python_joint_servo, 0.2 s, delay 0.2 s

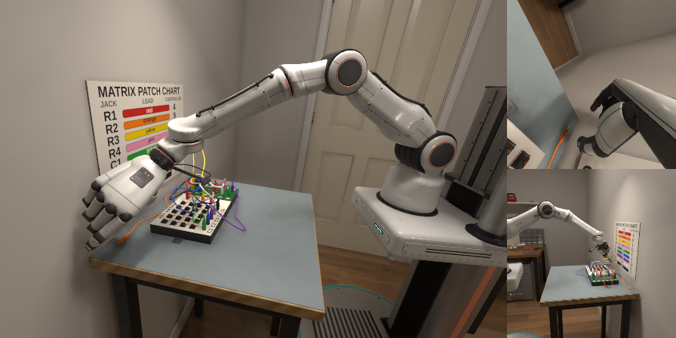R joints -9 54 68 -106 -37 50, 882 229 62, 61 -5 -79, 7 100 0, 46, tips 21 20 177, 21 113 178, 9 62 106, -14 57 93, -31 55 84. Torso joints 516. Base. Camera 557 677 413, 0 -94 -34, -100 -3 9
arm.servo_j([-0.156, 0.934, 1.182, -1.846, -0.638, 0.872])
arm.gripper.move(0.046)
arm.move_thumb(0.021, 0.020, 0.177)
arm.move_index(0.021, 0.113, 0.178)
arm.move_middle(0.009, 0.062, 0.106)
arm.move_ring(-0.014, 0.057, 0.093)
arm.move_little(-0.031, 0.055, 0.084)
torso.move(0.516)
base.move(0.000, 0.000, 0.000)

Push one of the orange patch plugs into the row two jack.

arm.servo_j([-0.141, 0.942, 1.233, -1.759, -0.626, 0.753])
arm.move_little(-0.030, 0.055, 0.084)
